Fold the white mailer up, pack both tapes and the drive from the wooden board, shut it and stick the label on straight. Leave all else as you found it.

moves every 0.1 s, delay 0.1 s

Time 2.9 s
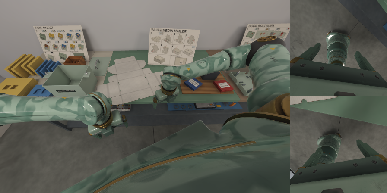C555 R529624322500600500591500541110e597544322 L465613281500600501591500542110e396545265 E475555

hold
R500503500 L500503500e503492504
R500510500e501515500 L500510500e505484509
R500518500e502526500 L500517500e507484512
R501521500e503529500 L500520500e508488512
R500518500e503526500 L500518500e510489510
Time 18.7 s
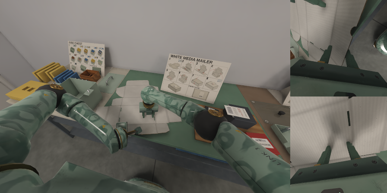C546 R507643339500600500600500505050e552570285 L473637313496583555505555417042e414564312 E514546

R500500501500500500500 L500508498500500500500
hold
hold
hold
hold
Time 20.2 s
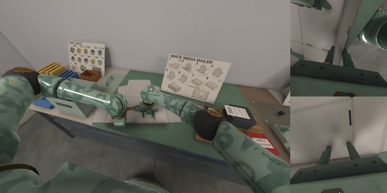C546 R507643339501600500600499504050e552570285 L472628322499599516502516401025e405548311 E514546

L500499521478500499500
L501502520479500499495
L501509509487500499500
L501516498496500500495
L500519494
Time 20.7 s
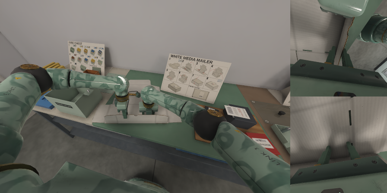C546 R507643339501600500600499504050e552570285 L472628331501598480502480402020e410548314 E514546

L500519493
L500511494
L500503495500500500484
L500500498
hold
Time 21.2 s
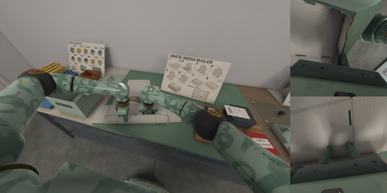C546 R507643339500600500600500505050e552570285 L472635328500598481503481402002e411552313 E514546

hold
R502490500
R502474500 L500499497
R501463501 L499499492501500500500e497495499
R500462500 L498499485504500500500
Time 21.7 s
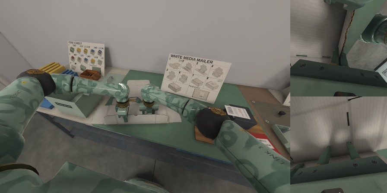C546 R508637339501600500600499505050e555568286 L472635327501598481503481402002e410551313 E514546

R500462499 L497499482505500500500
R501464499500500500496 L497500482505500500500
R504470494500501500500 L497500483506500500500
R507477487499502500491 L497500484506501500500
R511487477499504500500 L497500486506501500500
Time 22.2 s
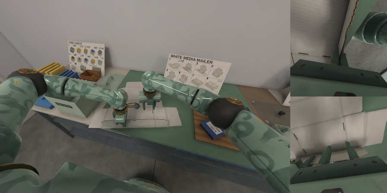C546 R508619338500600501600500504046e562559289 L470635319500600492503492400002e406550311 E514546

R514496469499506500491 L497500487505502500500
R516500465499506500500 L497500489503504500500
R516500465499506500491 L496500492502506500500
R516500465499506500500 L496500497501507500500
R516501465499507500491 L497500502499507500500
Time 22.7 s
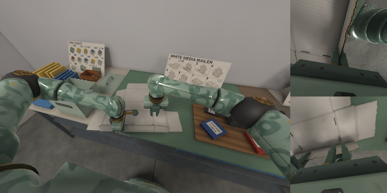C546 R515615323500600501600500495019e579557287 L469635313500600501497501400002e403550309 E514546

R516500465499507500500 L498500507499507500500
R516500465499506500490 L499500510500507500500
R516500465499506500500 L499500512500507500500
R515503467499506500500 L499500512500507500500
R509517480 L500499508
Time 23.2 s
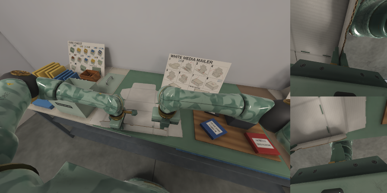C546 R524615304500600501599500483000e593555282 L467635317500600501484501401002e402550309 E514546

R502532493
R499538499
R499536499
R500522499
hold
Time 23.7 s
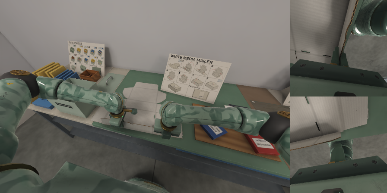C546 R526630299500600500598500480000e595565279 L467635319500600501480501402002e402550309 E514546

hold
R500500500
R501500502
R504500512
R507499524
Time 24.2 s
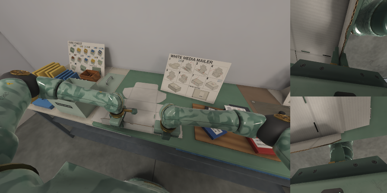C546 R527632300500600500598500480000e595566278 L467635319500600501481501402002e402550309 E514546

R506499529
R502499530e492503504
R496500529
R490500527
R483499524
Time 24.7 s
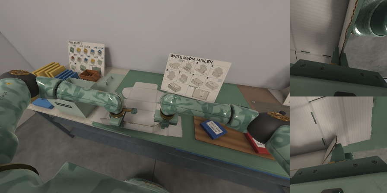C546 R527632315500600499598500480000e591566280 L467634319500600501481501402002e402550309 E514546

R478499519
R474499513
R472499508
R472499501
R472499494
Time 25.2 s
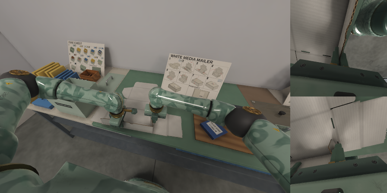C546 R514632323500600500598500480000e576566285 L467634319500600501481501402002e402550309 E514546

R474500487
R478500484
R487499489
R497496497501500501512
R510481508503500503500
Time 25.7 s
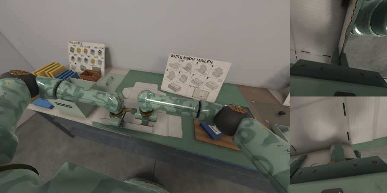C546 R503631318500600500598500480000e568566286 L467634319500600501481501402002e402550309 E514546

R520466517506501505518
R529465524508501506500 L501498500499501498500
R534473528508501506512 L500496500499501495500
R538483531508501505500 L499496500498500494500
R540492533508501505512 L499496500498500494500
